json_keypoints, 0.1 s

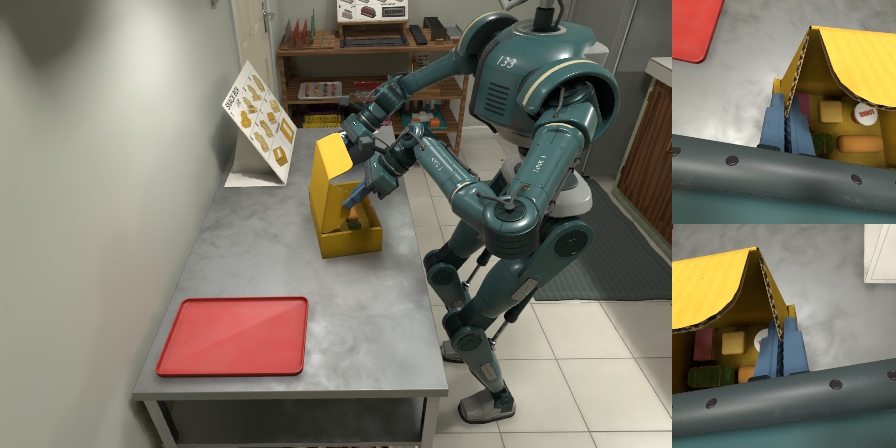R 500 -60 953, 72 14 -68, 20 -98 1, 3. L 477 165 956, 71 -3 -71, -8 -100 -3, 3. Base. Camera 551 1046 1533, -4 -81 -58, -100 7 -4
{"right": {"points": [413.1, -76.2, 1034.5, 497.6, -48.6, 953.2, 502.1, -71.0, 953.5]}, "left": {"points": [392.3, 168.6, 1041.1, 476.4, 153.2, 956.1, 478.2, 176.0, 956.8]}, "base": [0.0, 0.0, 0.000]}

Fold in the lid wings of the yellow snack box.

{"right": {"points": [394.3, -63.8, 1013.9, 489.2, -42.7, 942.4, 491.2, -67.2, 942.1]}, "left": {"points": [379.7, 150.6, 1029.6, 471.0, 144.5, 951.1, 469.4, 169.1, 951.2]}, "base": [-0.1, 0.2, 0.000]}
